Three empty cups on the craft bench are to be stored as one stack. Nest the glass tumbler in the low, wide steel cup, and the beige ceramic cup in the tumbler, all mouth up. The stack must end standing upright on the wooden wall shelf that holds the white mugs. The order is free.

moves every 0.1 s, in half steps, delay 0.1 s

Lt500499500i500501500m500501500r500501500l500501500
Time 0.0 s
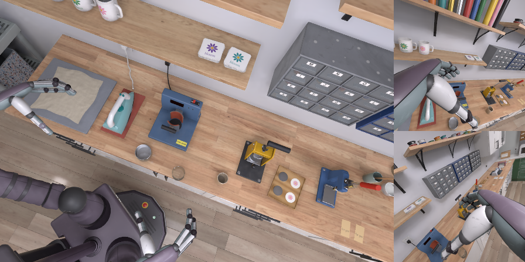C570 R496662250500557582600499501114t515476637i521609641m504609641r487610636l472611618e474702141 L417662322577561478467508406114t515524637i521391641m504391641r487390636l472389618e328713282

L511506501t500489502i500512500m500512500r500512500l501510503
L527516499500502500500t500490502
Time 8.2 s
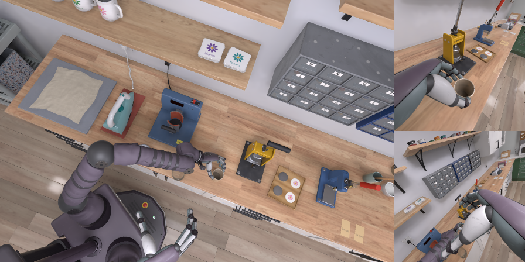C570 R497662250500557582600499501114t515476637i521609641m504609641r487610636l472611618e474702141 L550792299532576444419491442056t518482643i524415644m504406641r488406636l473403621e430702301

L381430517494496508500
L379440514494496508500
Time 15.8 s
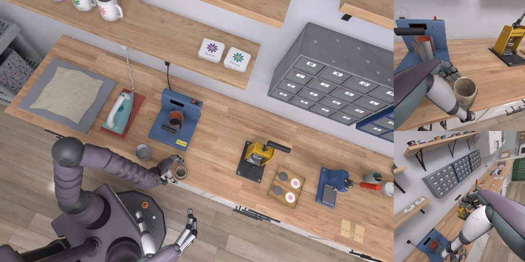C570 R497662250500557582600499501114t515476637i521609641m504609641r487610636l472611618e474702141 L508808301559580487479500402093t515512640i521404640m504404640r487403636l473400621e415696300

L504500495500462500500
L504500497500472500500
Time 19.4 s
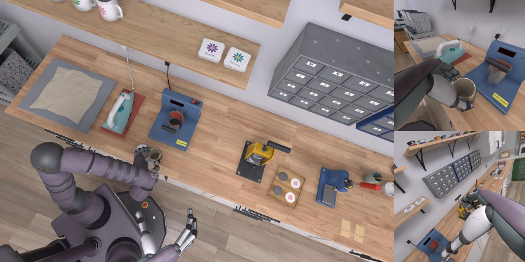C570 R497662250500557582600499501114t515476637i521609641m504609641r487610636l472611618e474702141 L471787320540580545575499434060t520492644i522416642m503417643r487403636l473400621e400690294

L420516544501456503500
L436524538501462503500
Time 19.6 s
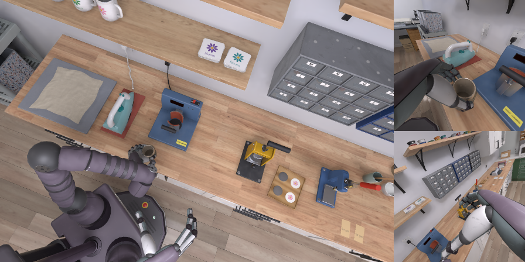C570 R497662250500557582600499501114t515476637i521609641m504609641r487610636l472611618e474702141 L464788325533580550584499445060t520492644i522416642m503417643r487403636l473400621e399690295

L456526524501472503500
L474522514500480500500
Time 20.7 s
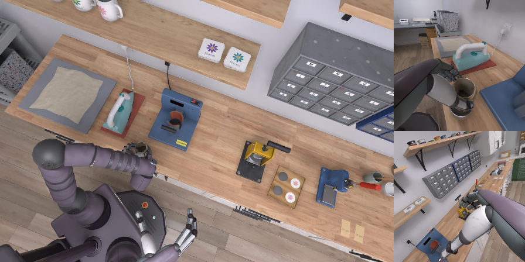C570 R497662251500557582600499501114t515476637i521609641m504609641r487610636l472611618e474702141 L457793328526580554590500457060t520492644i522416642m503417643r487403636l473400621e402692297

L496536494
L499548497
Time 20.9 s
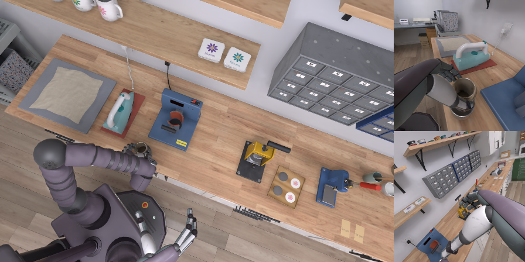C570 R497662251500557582600499501114t515476637i521609641m504609641r487610636l472611618e474702141 L457795328526580554591500457060t520492644i522416642m503417643r487403636l473400621e403692297

L500556500499500502500
L500554500
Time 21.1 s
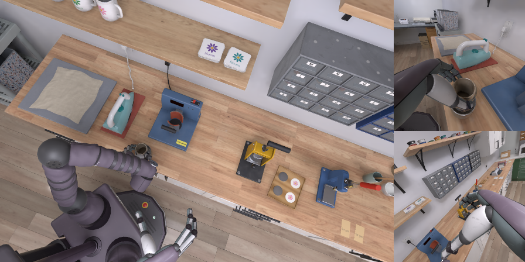C570 R497662250500557582600499501114t515476637i521609641m504609641r487610636l472611618e474702141 L457799328526580554590500457060t520492644i522416642m503417643r487403636l473400621e408693299

L498544499
L498528499
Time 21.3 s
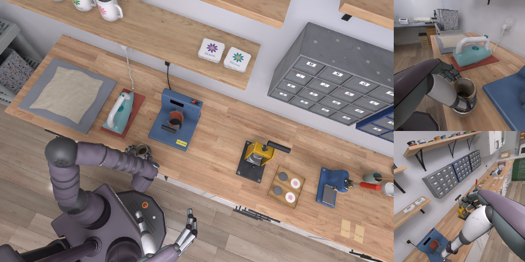C570 R497662251500557582600499501114t515476637i521609641m504609641r487610636l472611618e474702141 L457804328525580554591501457060t520492644i522416642m503417643r487403636l473400621e412695300

hold
hold
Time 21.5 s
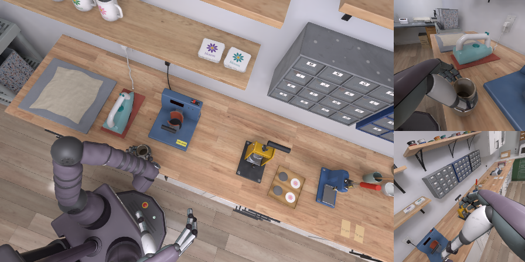C570 R497662251500557582600499501114t515476637i521609641m504609641r487610636l472611618e474702141 L457807328525580554591501457060t520492644i522416642m503417643r487403636l473400621e413696301

hold
hold
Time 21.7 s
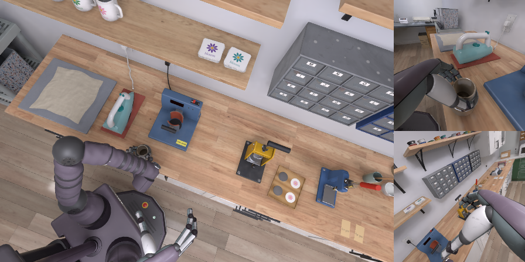C570 R497662251500557582600499501114t515476637i521609641m504609641r487610636l472611618e474702141 L457807328525580554590501457060t520492644i522416642m503417643r487403636l473400621e413696301

L498500499t500484500i500508500m500508499
Lt501500500i500500501m500501500
Lt500502500i500498500m500498500r500498500l500498500
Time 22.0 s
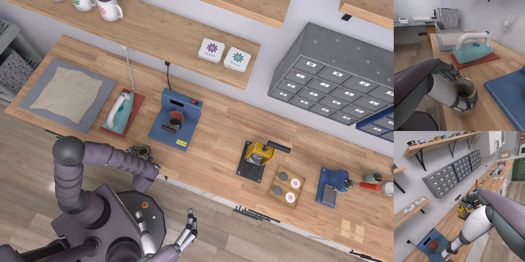C570 R497662251500557582600499501114t515476637i521609641m504609641r487610636l472611618e474702141 L457807328525580554590501457062t520493644i522415643m503417643r487403636l473400621e413696301

L498498499t500503501i500496500m500496500r500495500l500495500
Lt499511499i500484498m500484498r500489500l500491498
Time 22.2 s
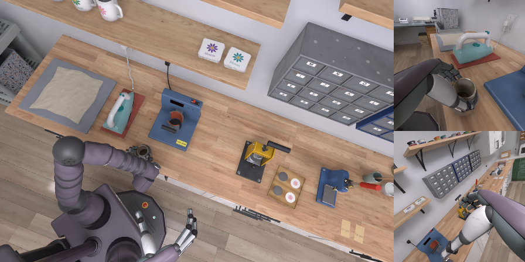C570 R497662250500557582600499501114t515476637i521609641m504609641r487610636l472611618e474702141 L457807328525580554590501457066t520495644i522414643m503415643r487401636l473397621e413696301

Lt497524495i500480498m501478498r500489500l500492497
Lt497522494i500486498m501484498r500495500l500496499
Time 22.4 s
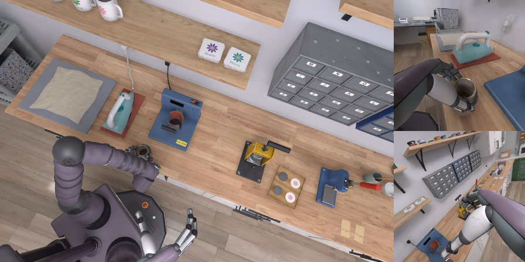C570 R497662250500557582600499501114t515476637i521609641m504609641r487610636l472611618e474702141 L457807328525580554590501457091t519506643i522400642m503401642r487393636l472391619e413696301

Lt497513496m501494499r500502500l500501501
Lt498504499i499500500
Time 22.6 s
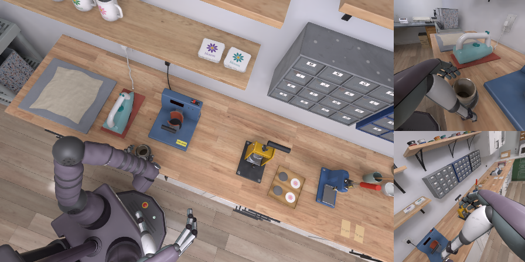C570 R497662250500557582600499501114t515476637i521609641m504609641r487610636l472611618e474702141 L457807328525580554590501457109t517519639i522395641m504394641r487393636l472390619e413696301

Lm500501500
L498506499505498498500
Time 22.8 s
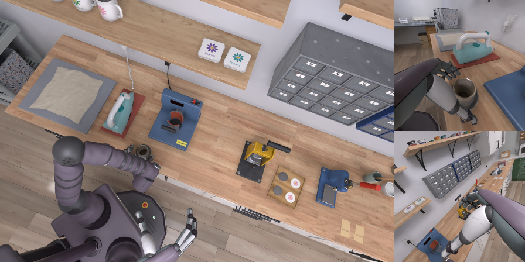C570 R497662250500557582600499501114t515476637i521609641m504609641r487610636l472611618e474702141 L457807328525580554590501457110t515520639i521395641m504395641r487395636l472392620e413696301

L498518499516494494500
L498532499527490489500t500501500
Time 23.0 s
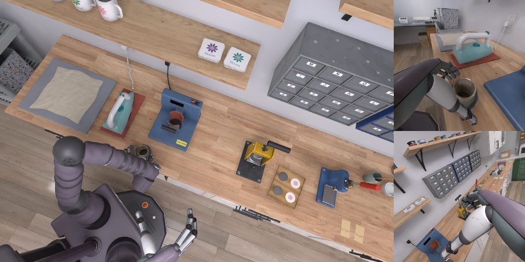C570 R497662250500557582600499501114t515476637i521609641m504609641r487610636l472611618e474702141 L457808328525579556591501458109t515520639i521395641m504395641r487395636l472392620e415696301

L498540499534488485500
L496542500536488484500
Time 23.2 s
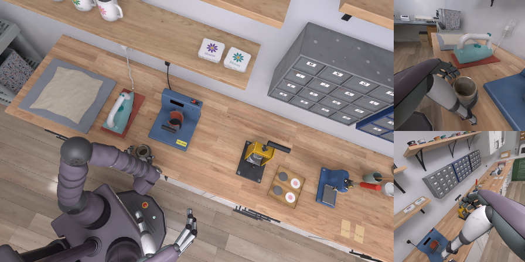C570 R497662250500557582600499501114t515476637i521609641m504609641r487610636l472611618e474702141 L457811328526572564592501462110t515521639i521395641m504395641r487395636l472392620e423699301

L496538500531488486500
L496528500525490490500
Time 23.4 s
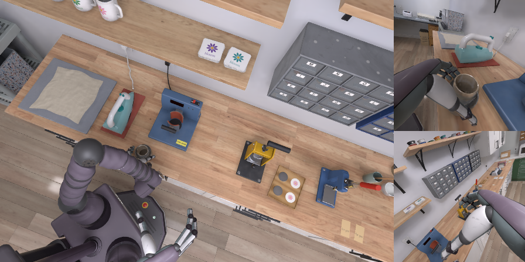C570 R497662250500557582600499501114t515476637i521609641m504609641r487610636l472611618e474702141 L457814329527564572594501465110t515521639i521395641m504395641r487395636l472392620e431703301

L498516499514494493500
L498506499
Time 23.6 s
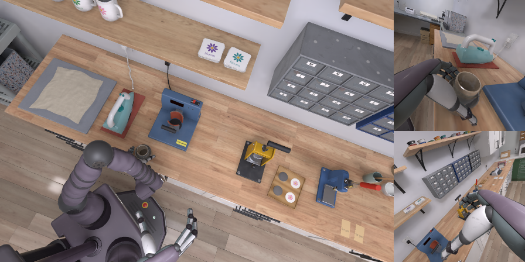C570 R497662250500557582600499501114t515476637i521609641m504609641r487610636l472611618e474702141 L457815329526559576594500467110t515521639i521395641m504395641r487395636l472392620e436706300

hold
hold
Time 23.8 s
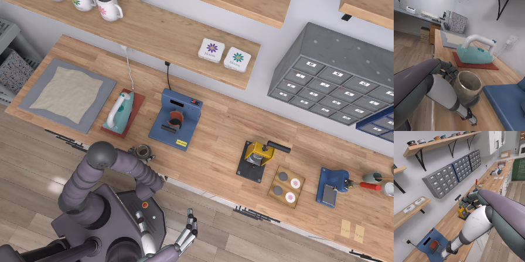C570 R497662250500557582600499501114t515476637i521609641m504609641r487610636l472611618e474702141 L457816329526559577594500467110t515521639i521395641m504395641r487395636l472392620e437706300

Lt500494501i500504500m500505500r500504500l500504501
Ll500505501
Li500504500m500505500r500504500l500505500
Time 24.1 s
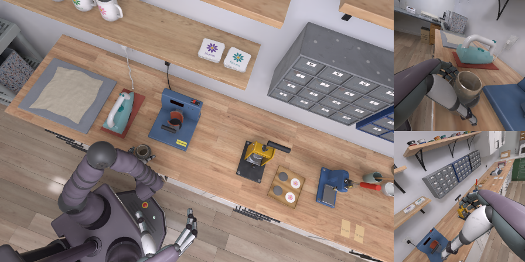C570 R497662250500557582600499501114t515476637i521609641m504609641r487610636l472611618e474702141 L457816329526559576594500467105t515518639i521398641m504398641r487397636l472395621e437706300

Lt500500501i500504500m500505500r500505500l500504499
Lt500503500i500504500m500505500l500504500
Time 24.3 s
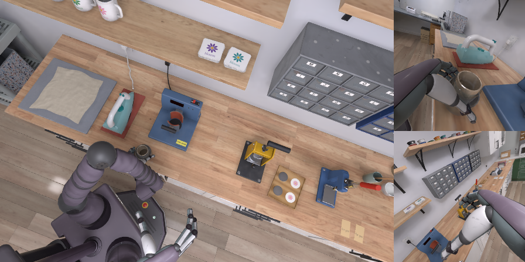C570 R497662250500557582600499501114t515476637i521609641m504609641r487610636l472611618e474702141 L457816329526559576594500467100t515516639i521400641m504401641r487399636l472399621e437706300

Li500504500m500505500r500505500l500505500
Li500504500m500505500r500505500l500505500
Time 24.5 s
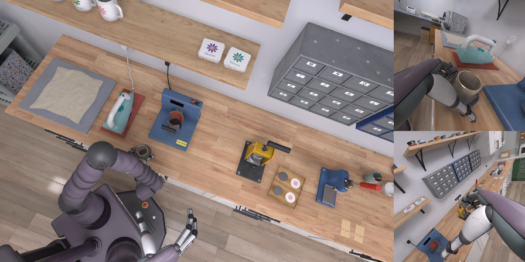C570 R497662250500557582600499501114t515476637i521609641m504609641r487610636l472611618e474702141 L457816329526559576594500467098t515517640i521403641m504404641r487402636l472401621e437706300

Li500504500m500505500r500505500l500504500
Li500504500m500505500r500505500l500504500
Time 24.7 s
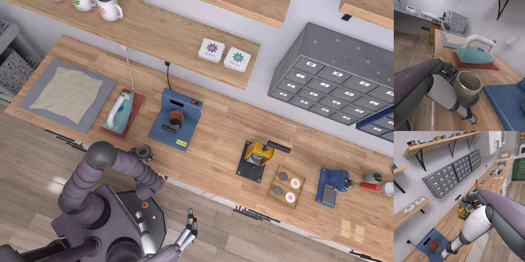C570 R497662250500557582600499501114t515476637i521609641m504609641r487610636l472611618e474702141 L457816329526559576594500467097t515519639i521405641m504407641r488406636l473405621e437706300

Li500504500m500500499r500505500l500505500
Li500504500m500499500r500505500
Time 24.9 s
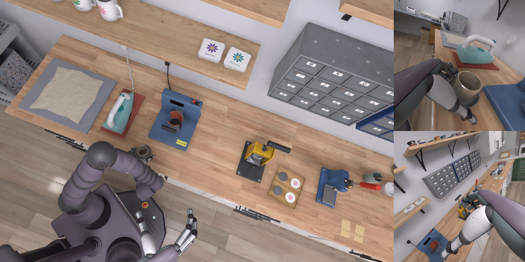C570 R497662250500557582600499501114t515476637i521609641m504609641r487610636l472611618e474702141 L457816329526559576595500467095t515519639i521408641m504409641r488409636l473408621e437706300

Li501500500r500505500l500505500
Lt500489503i500504500m500504500r500502500l500501500
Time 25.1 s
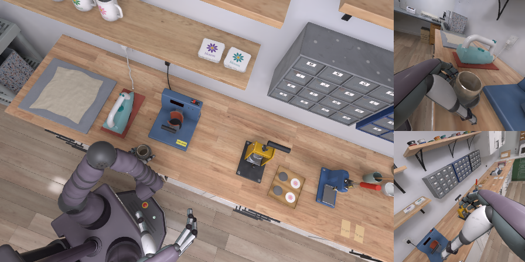C570 R497662250500557582600499501114t515476637i521609641m504609641r487610636l472611618e474702141 L457816329526559576595500467095t515519639i521409641m504408641r488412636l473411621e437706300

Lt500473505i500512499m500509499r500503500
Lt501458504i499521498m500513498r500505499
